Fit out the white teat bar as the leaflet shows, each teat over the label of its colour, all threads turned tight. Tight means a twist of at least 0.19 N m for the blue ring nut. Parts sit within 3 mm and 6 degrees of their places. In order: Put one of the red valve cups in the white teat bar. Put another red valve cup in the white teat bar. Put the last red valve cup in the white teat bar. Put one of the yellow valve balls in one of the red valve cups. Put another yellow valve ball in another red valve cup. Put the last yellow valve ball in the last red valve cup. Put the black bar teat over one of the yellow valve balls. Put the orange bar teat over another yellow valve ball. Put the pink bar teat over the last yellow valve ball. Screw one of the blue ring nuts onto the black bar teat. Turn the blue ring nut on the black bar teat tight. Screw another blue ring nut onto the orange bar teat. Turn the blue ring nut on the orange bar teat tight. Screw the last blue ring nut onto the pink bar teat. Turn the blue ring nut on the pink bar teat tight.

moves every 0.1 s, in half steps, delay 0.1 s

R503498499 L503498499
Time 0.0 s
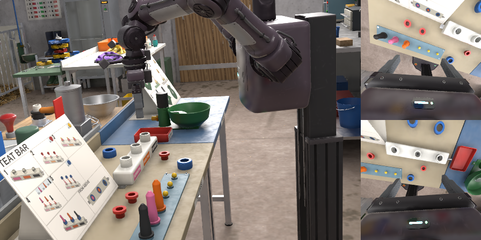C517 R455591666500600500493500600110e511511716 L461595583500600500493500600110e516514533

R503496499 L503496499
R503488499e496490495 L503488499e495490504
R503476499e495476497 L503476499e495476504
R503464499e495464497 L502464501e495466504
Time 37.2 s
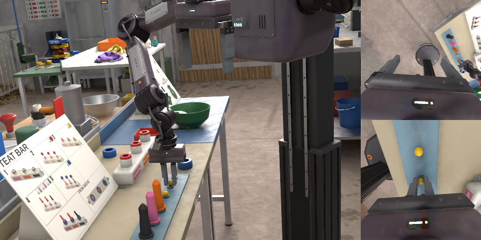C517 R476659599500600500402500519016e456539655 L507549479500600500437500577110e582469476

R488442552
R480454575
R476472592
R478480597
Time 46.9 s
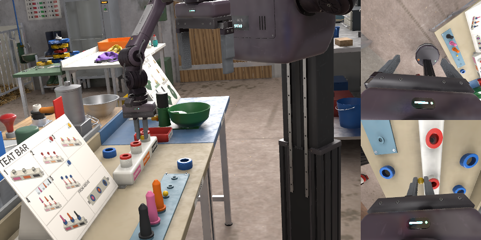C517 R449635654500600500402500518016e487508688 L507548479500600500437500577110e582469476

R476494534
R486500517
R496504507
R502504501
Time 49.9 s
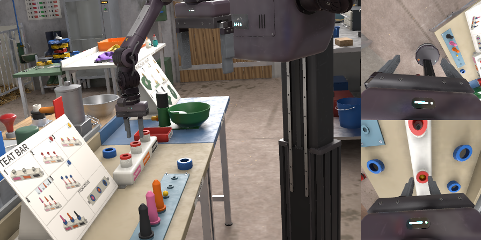C517 R446637655500600500402500518036e484510686 L507549479500600500437500577110e582469476

R535508399
R537516398
R539518399
R541518400
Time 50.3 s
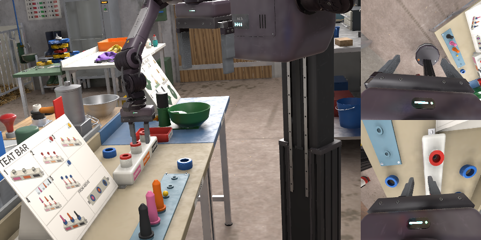C517 R454639633500600500402500518036e474516680 L507549479500600500437500577110e582469476

R541516400
R539516399
R539518399e439548425
R537518398500502500500
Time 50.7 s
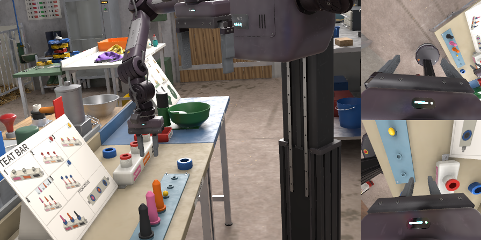C517 R462643611500600500402500518036e461527667 L507549479500600500437500577110e582469476

R533516400
R536516407
R534514417
R526514438
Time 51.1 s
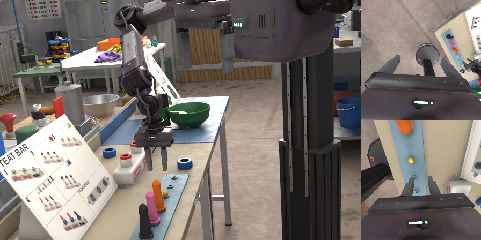C517 R469647589500600500402500519036e453537648 L507549479500600500437500577110e582469476

R517516463
R509512482
R504508493
hold
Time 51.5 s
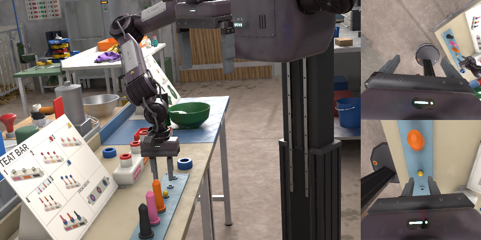C517 R472650582500600500402500519036e452541642 L507549479500600500437500577110e582469476

R501502503
R502500501
hold
R502500501
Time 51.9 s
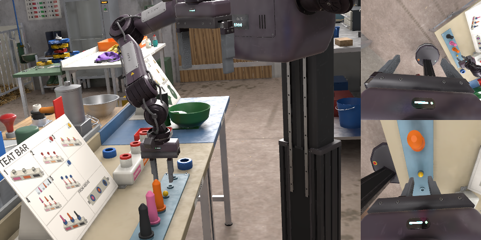C517 R472651582500600500402500519036e452541642 L507549479500600500437500577110e582469476

R502512501
R502528504
R503540502
R503544502e501518479
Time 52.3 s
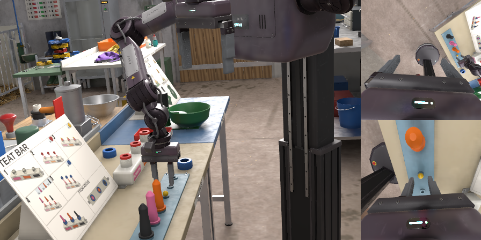C517 R472655582500600500402500519036e452542642 L507549479500600500437500577110e582469476

R502534501
R500522500500500500500
R503510502
hold
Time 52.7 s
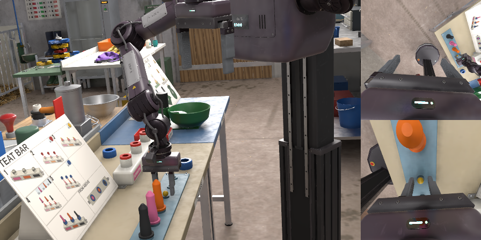C517 R472662582500600500402500519036e452546639 L507549479500600500437500577110e582469476

hold
hold
R502500501500500500475
hold
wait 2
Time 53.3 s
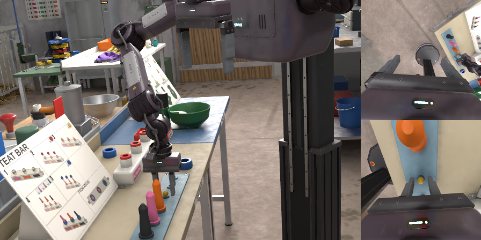C517 R472662582500600500402500519033e453546639 L507549479500600500437500577110e582469476

hold
hold
R502494501
R502480501
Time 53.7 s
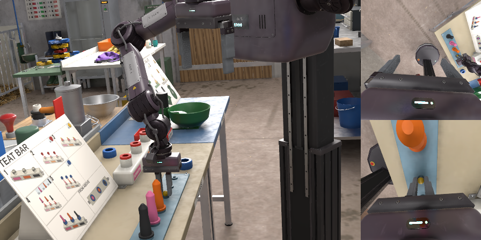C517 R472662582500600500402500519016e452546639 L507549479500600500437500577110e582469476

R498464503
R488446518
R474438536
R461448556
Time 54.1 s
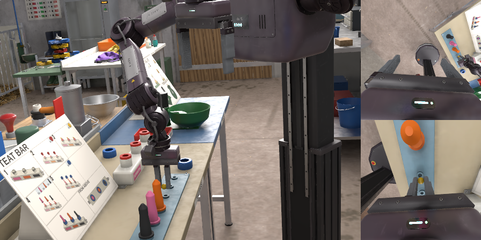C517 R470653585500600500402500519016e452539646 L507549479500600500437500577110e582469476

R452460571
R448466576
R444468576
R447470575
